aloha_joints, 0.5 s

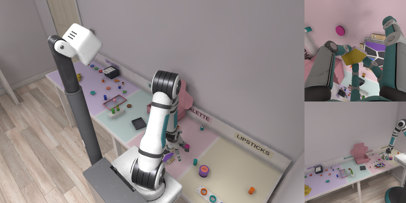R joints -24 29 141 2 -15 -106, 446 167 121, 39 16 -91, -59 80 -11, 37, tips 0 -28 146, 90 -29 145, 16 21 146, -14 21 146, -89 -29 145. Torso joints 806. Base. Camera -236 -354 1213, 52 56 -65, 71 -70 -2
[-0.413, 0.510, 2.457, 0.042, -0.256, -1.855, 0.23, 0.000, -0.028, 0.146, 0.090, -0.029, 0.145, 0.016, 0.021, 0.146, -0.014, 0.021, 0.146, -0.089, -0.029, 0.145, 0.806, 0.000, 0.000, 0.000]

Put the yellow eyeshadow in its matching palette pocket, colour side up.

[-0.677, 0.676, 2.172, -0.001, 0.254, -2.004, 0.14, 0.000, -0.018, 0.142, 0.089, -0.029, 0.145, 0.012, 0.013, 0.143, -0.011, 0.013, 0.143, -0.089, -0.029, 0.145, 0.806, 0.000, 0.000, 0.000]
